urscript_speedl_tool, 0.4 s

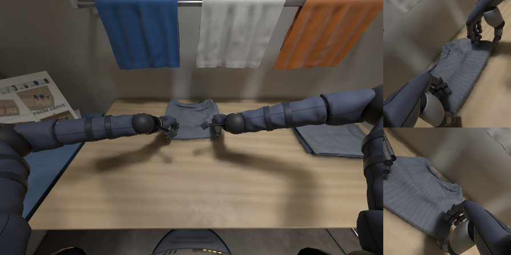R 122 475 439, -2 99 15, -9 -15 98, 42, tips 15 19 124, 21 75 125, 4 75 125, -12 76 122, -28 78 109. L -95 474 420, 6 99 14, -42 15 -90, 42, tips 15 -19 124, 21 -75 126, 4 -75 126, -12 -76 121, -28 -78 109. Base. Head 0 46. Camera 1320, 0 72 70, 100 0 0

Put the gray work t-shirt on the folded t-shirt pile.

speedl(in_tool([-0.001, 0.009, 0.033, 0.00, 0.00, 0.00]), a=5) # right
rq_move(144) # right
set_thumb([0.000, 0.000, 0.000]) # right
set_index([0.000, 0.000, 0.000]) # right
set_middle([0.000, 0.000, 0.000]) # right
set_ring([0.000, 0.000, 0.000]) # right
set_little([0.000, 0.000, 0.000]) # right
speedl(in_tool([-0.004, -0.002, 0.035, 0.00, 0.00, 0.00]), a=5) # left
rq_move(143) # left
set_thumb([0.000, 0.000, 0.000]) # left
set_index([0.000, 0.000, 0.000]) # left
set_middle([0.000, 0.000, 0.000]) # left
set_ring([0.000, 0.000, 0.000]) # left
set_little([0.000, 0.000, 0.000]) # left
set_base([0.000, 0.000, 0.000])
set_head([0.00, 0.00])
